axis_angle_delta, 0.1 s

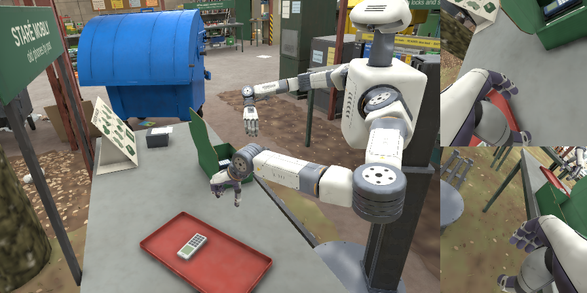R 509 -355 851, -3 14 -99, -22 96 14, 52, tips 15 13 124, 21 80 125, 4 80 126, -13 80 121, -28 83 109. L 531 321 915, 1 -1 -100, -83 56 -2, 62, tips 15 -9 125, 24 -85 126, 6 -85 126, -10 -41 66, -21 -39 60. Base. Camera 367 1088 1499, 20 -87 -45, -98 -20 -6

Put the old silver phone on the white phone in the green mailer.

right position: 0.0 0.0 0.0; gripper: 5.2; thumb: 0.0 0.0 0.0; index: 0.0 0.0 0.0; middle: 0.0 0.0 0.0; ring: 0.0 0.0 0.0; little: 0.0 -0.1 0.0
left position: 3.3 4.3 -0.9; rotation: 0.06 -0.06 1.00 4.0; thumb: 0.0 0.0 0.0; index: 0.0 0.0 0.0; middle: 0.0 0.0 0.0; ring: 0.0 0.0 -0.1; little: 0.0 0.0 0.0
base: 0.0 0.0 0.0
